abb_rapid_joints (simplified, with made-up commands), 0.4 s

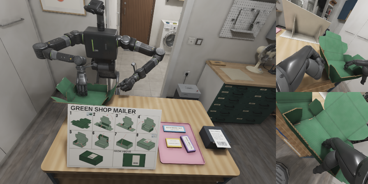R joints 88 32 -92 113 57 -77 70, 451 -54 885, -14 -4 -99, 96 24 -15, 92, tips 15 -7 124, 21 100 125, 4 101 125, -12 101 121, -28 100 105. L joints 59 75 -74 113 141 -7 -2, 484 196 957, 12 -88 -45, -99 -5 -16, 0, tips 21 -44 81, 17 -48 125, 6 -44 74, -10 -40 67, -22 -38 59. Torso joints 264. Base. Camera 1321 271 1564, -79 8 -61, 2 99 10
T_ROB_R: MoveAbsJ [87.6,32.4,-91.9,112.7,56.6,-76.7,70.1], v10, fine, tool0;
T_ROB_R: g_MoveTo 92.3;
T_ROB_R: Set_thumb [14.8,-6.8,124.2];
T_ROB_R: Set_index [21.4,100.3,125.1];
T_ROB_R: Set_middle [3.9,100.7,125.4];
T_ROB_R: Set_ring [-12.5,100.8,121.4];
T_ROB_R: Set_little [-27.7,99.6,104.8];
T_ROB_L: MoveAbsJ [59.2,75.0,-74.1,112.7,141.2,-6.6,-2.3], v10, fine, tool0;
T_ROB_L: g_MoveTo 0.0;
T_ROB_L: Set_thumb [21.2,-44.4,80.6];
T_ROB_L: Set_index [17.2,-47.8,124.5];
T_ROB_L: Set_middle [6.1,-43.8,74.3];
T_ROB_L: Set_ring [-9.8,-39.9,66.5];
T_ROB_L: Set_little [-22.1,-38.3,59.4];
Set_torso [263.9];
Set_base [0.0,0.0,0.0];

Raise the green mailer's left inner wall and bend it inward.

T_ROB_R: MoveAbsJ [87.0,32.1,-92.3,111.3,59.4,-76.5,68.4], v30, fine, tool0;
T_ROB_R: g_MoveTo 77.6;
T_ROB_R: Set_thumb [14.7,-5.6,124.5];
T_ROB_R: Set_middle [5.8,90.4,127.7];
T_ROB_R: Set_ring [-12.5,100.6,121.4];
T_ROB_R: Set_little [-27.8,100.2,104.9];
T_ROB_L: MoveAbsJ [45.7,69.6,-55.9,99.1,143.2,-22.5,-4.3], v200, fine, tool0;
T_ROB_L: Set_thumb [20.6,-43.9,80.6];
T_ROB_L: Set_index [16.9,-47.9,124.4];
T_ROB_L: Set_middle [5.7,-43.7,74.0];
T_ROB_L: Set_ring [-9.6,-39.6,67.1];
T_ROB_L: Set_little [-22.1,-38.4,59.4];
Set_torso [262.1];
Set_base [-0.2,0.0,0.0];
